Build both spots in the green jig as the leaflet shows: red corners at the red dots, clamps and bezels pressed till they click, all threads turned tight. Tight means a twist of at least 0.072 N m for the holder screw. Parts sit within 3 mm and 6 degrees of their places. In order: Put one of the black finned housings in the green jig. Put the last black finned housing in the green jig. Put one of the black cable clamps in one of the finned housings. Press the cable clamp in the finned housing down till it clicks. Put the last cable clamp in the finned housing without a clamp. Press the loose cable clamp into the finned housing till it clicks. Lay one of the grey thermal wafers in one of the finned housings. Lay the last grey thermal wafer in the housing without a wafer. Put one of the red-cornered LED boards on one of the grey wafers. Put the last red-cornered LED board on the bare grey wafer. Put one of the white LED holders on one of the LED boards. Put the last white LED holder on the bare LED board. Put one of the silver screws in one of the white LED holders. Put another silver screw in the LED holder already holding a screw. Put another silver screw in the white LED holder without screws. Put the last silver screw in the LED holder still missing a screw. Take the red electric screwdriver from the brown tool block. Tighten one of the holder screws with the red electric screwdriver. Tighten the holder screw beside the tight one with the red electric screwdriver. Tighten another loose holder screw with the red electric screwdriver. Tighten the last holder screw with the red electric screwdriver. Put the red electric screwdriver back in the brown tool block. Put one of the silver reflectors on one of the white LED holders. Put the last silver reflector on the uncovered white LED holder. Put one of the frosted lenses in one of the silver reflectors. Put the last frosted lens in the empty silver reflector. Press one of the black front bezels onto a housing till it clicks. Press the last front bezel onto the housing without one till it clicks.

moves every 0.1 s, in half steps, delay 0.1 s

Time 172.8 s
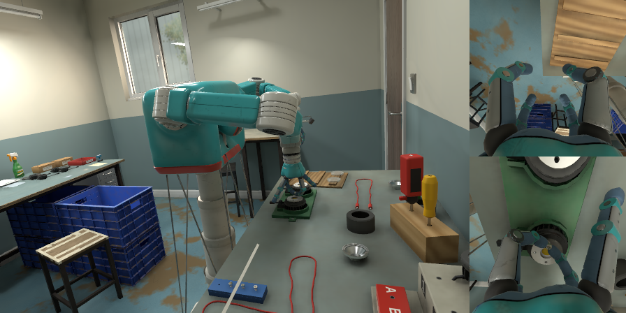C513 R543598497501600504548503413006t500490611i593500612m500510611r406500611e525517429 L568574605500600500541500409063t500539623i539500623m500462623r461500623e531500663

hold
hold
R498496501
hold
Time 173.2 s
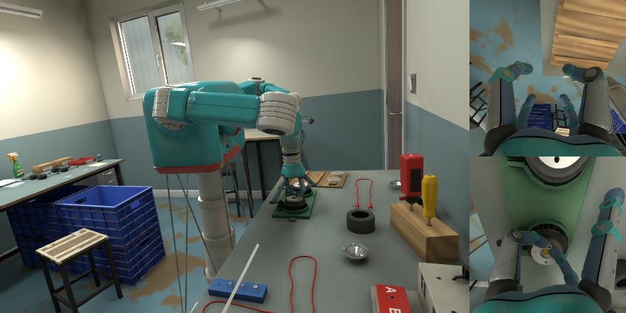C513 R543598497501600504548503413006t500490611i593500612m500510611r406500611e525517429 L568574605500600500541500409063t500539623i539500623m500462623r461500623e531500663

R498496501
hold
hold
hold
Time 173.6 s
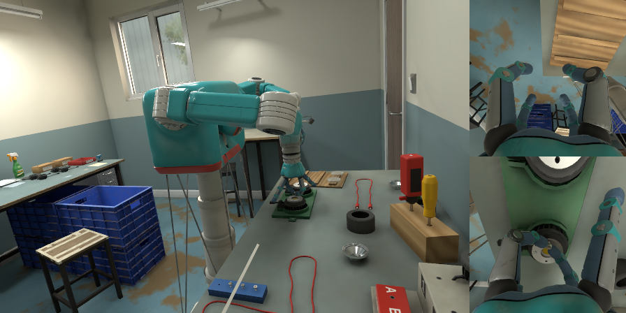C513 R543598497501600504548503413006t500490611i593500612m500510611r406500611e525517429 L568574605500600500541500409063t500539623i539500623m500462623r461500623e531500663

hold
R498496499
R497496497
R497496497
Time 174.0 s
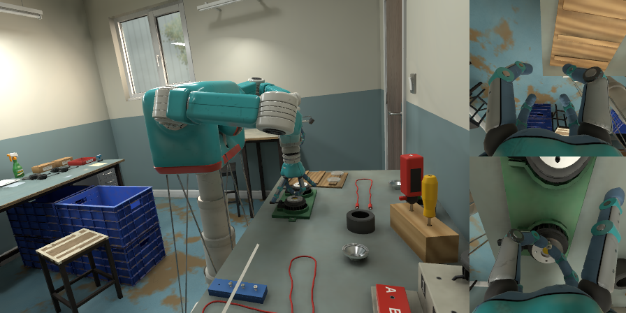C513 R543598497501600504548503413006t500490611i593500612m500510611r406500611e525517429 L568574605500600500541500409063t500539623i539500623m500462623r461500623e531500663

hold
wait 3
R501498502
R501498504
R499498504
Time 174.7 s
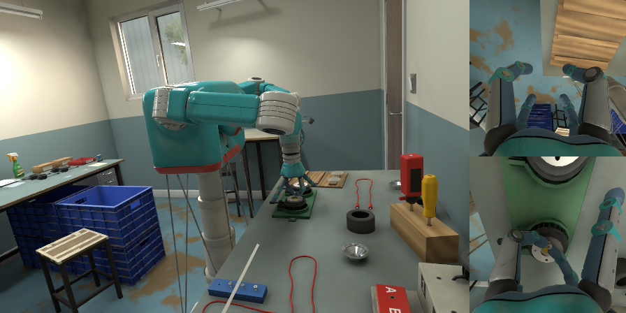C513 R543598497501600504548503413006t500490611i593500612m500510611r406500611e524517429 L568574605500600500541500409063t500539623i539500623m500462623r461500623e531500663

hold
hold
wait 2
R498502501e500498500
R498504501e501500502
